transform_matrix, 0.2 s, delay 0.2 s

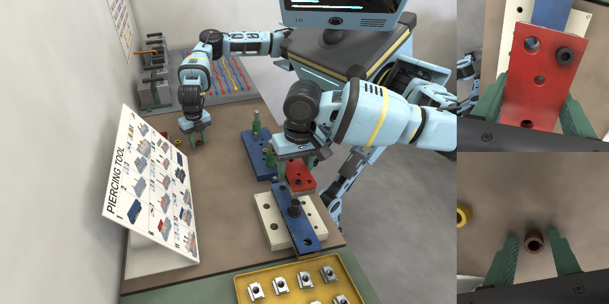R 585 -192 12, 1 0 -100, -100 2 -1, 37. L 517 257 173, 0 1 -100, 93 -36 0, 56. Camera 885 596 681, -36 -66 -66, -85 53 -7
right matrix: -0.019 -1.000 0.009 0.585 -1.000 0.019 0.004 -0.192 -0.004 -0.009 -1.000 0.012; gripper: 0.037
left matrix: 0.360 0.933 -0.001 0.517 0.933 -0.360 0.011 0.257 0.010 -0.005 -1.000 0.173; gripper: 0.056

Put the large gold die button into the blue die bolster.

right matrix: -0.021 -1.000 0.009 0.584 -1.000 0.021 0.004 -0.191 -0.004 -0.009 -1.000 0.023; gripper: 0.044
left matrix: 0.360 0.933 0.000 0.516 0.933 -0.360 0.011 0.257 0.010 -0.003 -1.000 0.179; gripper: 0.046
